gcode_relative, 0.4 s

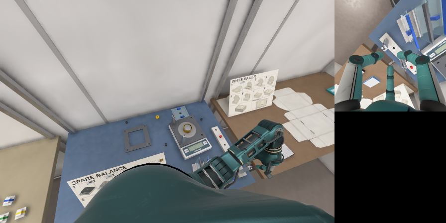R 142 -490 199, 1 0 -100, 96 29 1, 38, tips 0 -27 152, 24 14 152, -24 14 152. Base. Camera 100 -23 875, 56 -18 -81, -30 -95 0

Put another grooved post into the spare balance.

G91 G1 X-11.3 Y-6.7 Z-22.1 A0.0 B-0.1 C-1.7 S38.5
